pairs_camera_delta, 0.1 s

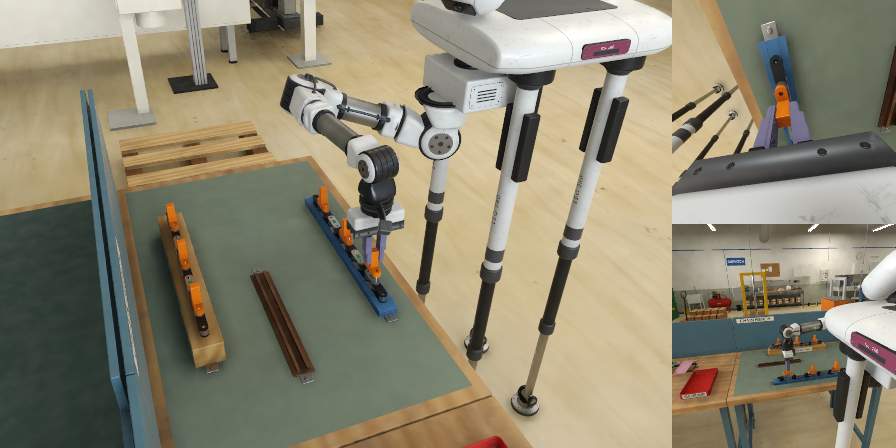R 81 69 1276, 0 82 57, -93 20 -30, 17. Base. Camera 1738, 1 -82 -57

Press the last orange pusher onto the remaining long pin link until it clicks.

position x=+0 y=+4 z=+3 grip=-17 | base forward=+0 left=+0 turn_left=+0.0
